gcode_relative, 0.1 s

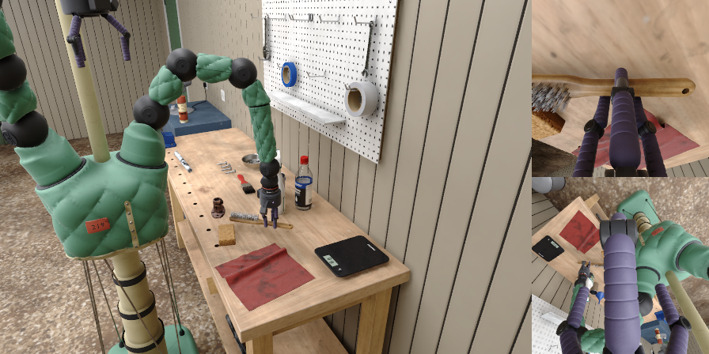R 415 62 733, 0 0 -100, 0 -100 0, 102. L 144 557 47, 0 0 -100, 21 98 0, 30. Camera 1256 78 832, -83 35 -43, 40 92 -3

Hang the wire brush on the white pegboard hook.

T2 G91 G1 X0.1 Y0.2 Z21.7 A0.0 B0.0 C0.0 S0.0
